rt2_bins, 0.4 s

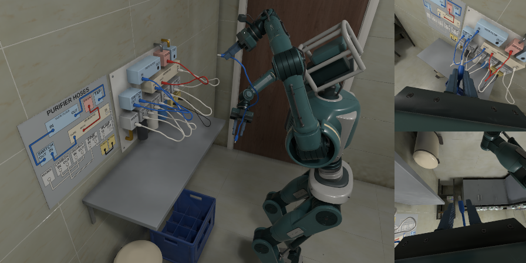R 383 -48 942, -7 79 -61, -97 -19 -14, 28. L 440 37 1359, 67 31 -67, 42 -91 0, 13. Base. Camera 101 1151 1763, 32 -77 -56, -92 -39 1

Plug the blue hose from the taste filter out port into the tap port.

0 127 138 128 128 127 128 190 128 128 128 128 128 128 255 128 128 128
